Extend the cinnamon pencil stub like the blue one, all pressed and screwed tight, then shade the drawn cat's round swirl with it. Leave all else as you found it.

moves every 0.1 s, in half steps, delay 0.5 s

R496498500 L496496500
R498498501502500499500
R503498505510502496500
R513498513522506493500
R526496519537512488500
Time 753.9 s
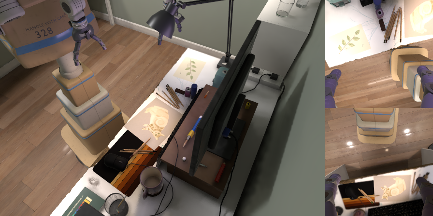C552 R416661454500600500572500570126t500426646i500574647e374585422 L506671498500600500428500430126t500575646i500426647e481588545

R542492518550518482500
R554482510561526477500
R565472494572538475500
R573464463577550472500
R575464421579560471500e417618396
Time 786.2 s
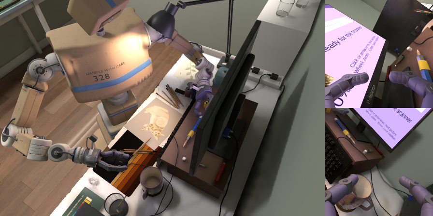C552 R457697341597521492507440420070t500456646i500543647e343698373 L537694393487497401445584504030t500524630i500477630e540711515

B503448539
B502458531
B501471520
B500487509
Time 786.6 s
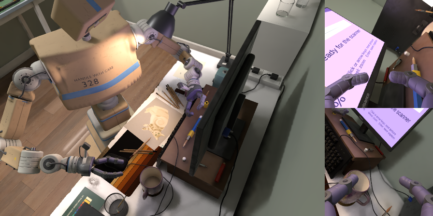C552 R453697335598521502514440421070t500456646i500543647e337698358 L527694393496497400445584499030t500524630i500477630e522711516

hold
hold
hold
hold
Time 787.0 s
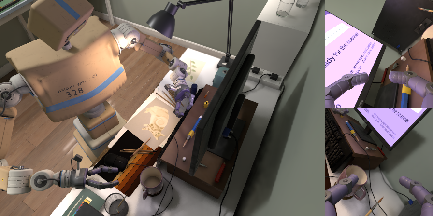C552 R450697327597521512522440423070t500456646i500543646e332698337 L517694393507497400446584494030t500524630i500477630e497711515

hold
hold
hold
L509498487501492509500
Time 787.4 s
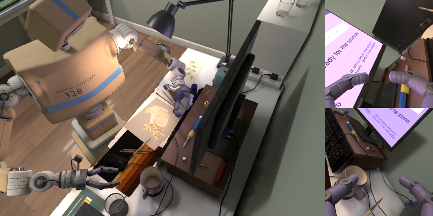C552 R450697327597521513523440424070t500456646i500543646e331698334 L517694394507497400446584493030t500524630i500477630e493711515

L518498469503482519500
L527502449506472532500
L529504441510468541500
L522506438510466546500
L513508439510466546500
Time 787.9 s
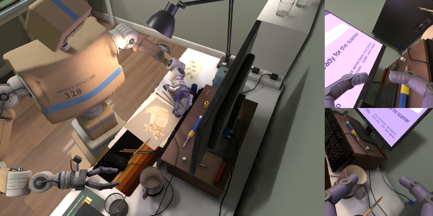C552 R450697327597521513523440423070t500456646i500543646e331698334 L517694394507497400446584493030t500524630i500477630e494711515

L503510441512466545500
L495510444513466546500
L488514444513466546500
L482516445511466543500
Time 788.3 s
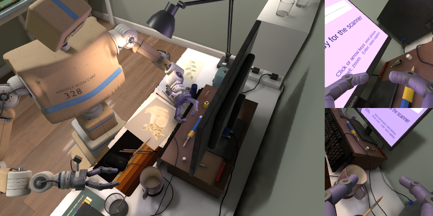C552 R450697327597521512523440423070t500456646i500543646e331698334 L523695384524504403432571486030t500524630i500477630e494716502

L477518449510466538500
L477522453511466536500
L482526457507462533500
L485526455504456533500
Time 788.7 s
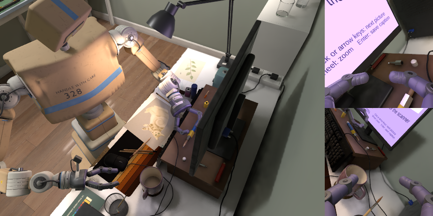C552 R450697327597521512523440423070t500456646i500543646e331698334 L525698372542522412417548472030t500524630i500477630e492720480

L490526462500450526500
L493524467495448518500
L499518477487446509500
L500510486482448502500
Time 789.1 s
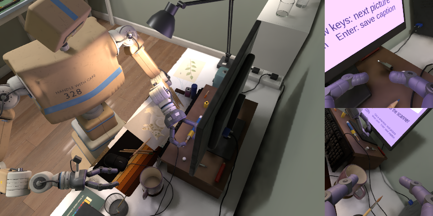C552 R449697327597521512523440423070t500456646i500543646e331698334 L521703361552542426415526455030t500524630i500477630e493715461

L501502494481458496500
L502498499484472494500
L502498503491486496500
L500498504
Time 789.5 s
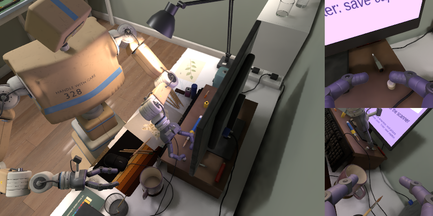C552 R449697327597521512523440423070t500456646i500543646e331698334 L520709352566553446432511427030t500524630i500477630e499698445

hold
hold
L516508492
L531520482e485520498
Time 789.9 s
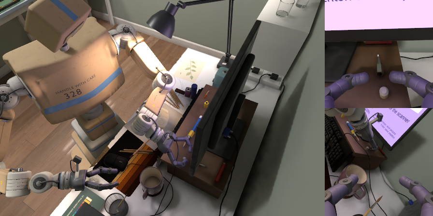C552 R449697327597521513523440423070t500456646i500543646e331698334 L521710350581546462457501410030t500524630i500477630e495688434

L532524484
L523518492500500500500
L517516496
L511512498
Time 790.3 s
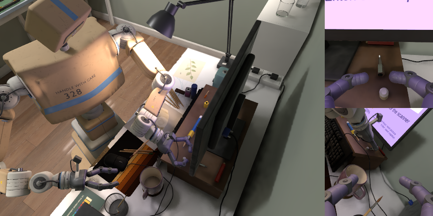C552 R449697327597521513523440423070t500456646i500543646e331698334 L521710350582545463459500409030t500524630i500477630e495688433

L506506501
L502500503
hold
hold
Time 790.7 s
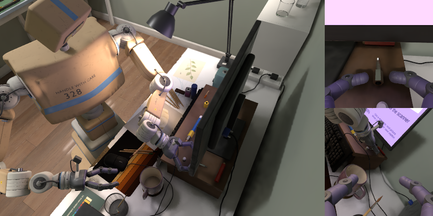C552 R449697327597521513523440423070t500456646i500543646e331698334 L527715347582545464459500409030t500524630i500477630e492691433

hold
hold
L500496504
hold
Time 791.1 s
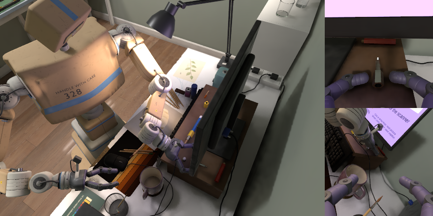C552 R449697327597521513523440423070t500456646i500543646e331698334 L528717346582545464459500409030t500524630i500477630e491692433

L500496504
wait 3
L500500504
L500502504
L499504503
L499504503
L499504503
L500498504
hold
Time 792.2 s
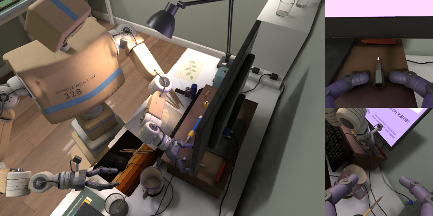C552 R449697327597521513523440423070t500456646i500543646e331698334 L528717347582545464459500409030t500524630i500477630e492692433

Li500500501
hold
hold
hold
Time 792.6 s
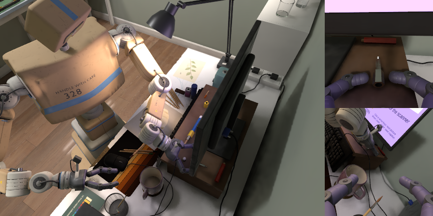C552 R449697327597521513523440423070t500456646i500543646e331698334 L528718346582545463459500409030t500523630i500477630e491692433

L499498503t500495500i500505500
hold
Li500505500
Lt500497500i500505500
Li500505500
Lt500497500i500505500
Lt500497500i500505500
